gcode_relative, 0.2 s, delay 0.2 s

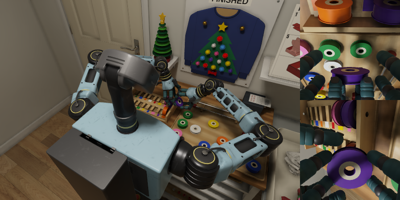R 495 -6 128, -2 71 -71, 2 -71 -71, 41, tips 19 -29 130, 19 28 131, -19 29 131, -19 -30 131. L 492 27 134, 1 -39 -92, 100 3 0, 65, tips 19 40 131, 19 -41 131, -19 -42 132, -19 42 132. Base. Camera -216 -259 802, 63 40 -66, 51 -86 -4

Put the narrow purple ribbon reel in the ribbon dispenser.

T1 G91 G1 X0.0 Y0.0 Z0.0 A0.0 B0.0 C0.0 S26.2
T2 G91 G1 X0.6 Y-0.6 Z-2.5 A0.0 B0.0 C0.0 S48.5
T2 M100 (thumb) 0.0 -1.5 0.0
T2 M100 (index) 0.0 1.5 -0.9
T2 M100 (middle) 0.0 2.6 -0.9
T2 M100 (ring) 0.0 -1.0 -0.5
